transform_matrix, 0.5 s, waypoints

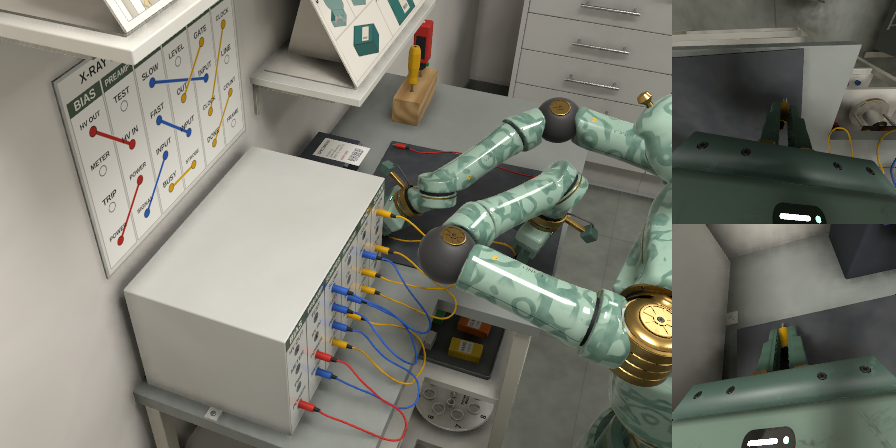R 731 33 860, 75 17 -64, 22 -97 0, 12. L 378 0 900, 18 0 -98, 7 100 1, 12. Base. Camera 106 1082 1891, 42 -64 -65, -84 -55 0
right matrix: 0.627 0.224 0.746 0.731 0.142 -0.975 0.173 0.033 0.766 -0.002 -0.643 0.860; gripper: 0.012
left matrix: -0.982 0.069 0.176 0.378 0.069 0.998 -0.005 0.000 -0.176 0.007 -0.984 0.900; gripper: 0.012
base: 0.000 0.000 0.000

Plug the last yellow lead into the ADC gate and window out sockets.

right matrix: 0.628 0.223 0.745 0.705 0.141 -0.975 0.173 -0.009 0.765 -0.004 -0.644 0.976; gripper: 0.000
left matrix: -0.891 0.454 0.031 0.399 0.454 0.891 -0.005 0.054 -0.030 0.009 -0.999 0.923; gripper: 0.000
